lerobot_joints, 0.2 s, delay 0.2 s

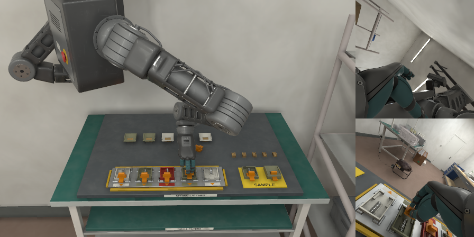R joints 54 44 -109 114 59 -100 -158, 249 -249 79, 0 -1 -100, -48 -88 1, 3, tips 15 38 124, 23 56 125, 6 56 125, -10 42 56. L joints -54 13 -7 138 155 -81 13, 146 147 518, -40 -20 90, -79 57 -22, 96, tips 15 12 123, 21 -106 124, 4 -106 125, -13 -107 122. Torso joints 566. Base. Camera -231 -990 873, 42 73 -54, 87 -50 0
{"right_j1.pos": 54.3, "right_j2.pos": 44.2, "right_j3.pos": -109.4, "right_j4.pos": 114.0, "right_j5.pos": 58.6, "right_j6.pos": -99.6, "right_j7.pos": -157.8, "right_grip.pos": 3, "right_thumb_x.pos": 14.6, "right_thumb_y.pos": 38.4, "right_thumb_z.pos": 123.9, "right_index_x.pos": 23.1, "right_index_y.pos": 56.3, "right_index_z.pos": 125.5, "right_middle_x.pos": 6.5, "right_middle_y.pos": 56.4, "right_middle_z.pos": 124.8, "right_ring_x.pos": -9.7, "right_ring_y.pos": 42.2, "right_ring_z.pos": 55.7, "left_j1.pos": -54.5, "left_j2.pos": 12.6, "left_j3.pos": -6.7, "left_j4.pos": 138.2, "left_j5.pos": 154.5, "left_j6.pos": -80.6, "left_j7.pos": 12.6, "left_grip.pos": 100, "left_thumb_x.pos": 15.1, "left_thumb_y.pos": 12.0, "left_thumb_z.pos": 123.1, "left_index_x.pos": 21.1, "left_index_y.pos": -105.7, "left_index_z.pos": 124.2, "left_middle_x.pos": 4.0, "left_middle_y.pos": -106.2, "left_middle_z.pos": 125.3, "left_ring_x.pos": -12.5, "left_ring_y.pos": -106.9, "left_ring_z.pos": 121.5, "t1.pos": 565.9, "forward.pos": 0.0, "left.pos": 0.0, "turn_left.pos": 0.0}

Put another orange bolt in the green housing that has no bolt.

{"right_j1.pos": 55.7, "right_j2.pos": 42.0, "right_j3.pos": -111.8, "right_j4.pos": 112.2, "right_j5.pos": 60.0, "right_j6.pos": -99.2, "right_j7.pos": -156.5, "right_grip.pos": 0, "right_thumb_x.pos": 16.7, "right_thumb_y.pos": 55.1, "right_thumb_z.pos": 117.7, "right_index_x.pos": 22.0, "right_index_y.pos": 48.3, "right_index_z.pos": 122.5, "right_middle_x.pos": 5.4, "right_middle_y.pos": 48.9, "right_middle_z.pos": 121.4, "right_ring_x.pos": -9.7, "right_ring_y.pos": 41.8, "right_ring_z.pos": 56.4, "left_j1.pos": -54.4, "left_j2.pos": 12.6, "left_j3.pos": -6.7, "left_j4.pos": 138.1, "left_j5.pos": 154.5, "left_j6.pos": -80.6, "left_j7.pos": 12.6, "left_grip.pos": 100, "left_thumb_x.pos": 15.0, "left_thumb_y.pos": 11.9, "left_thumb_z.pos": 123.1, "left_index_x.pos": 21.1, "left_index_y.pos": -105.6, "left_index_z.pos": 124.2, "left_middle_x.pos": 4.0, "left_middle_y.pos": -106.2, "left_middle_z.pos": 125.3, "left_ring_x.pos": -12.6, "left_ring_y.pos": -106.9, "left_ring_z.pos": 121.5, "t1.pos": 566.3, "forward.pos": 0.1, "left.pos": -0.1, "turn_left.pos": 0.0}
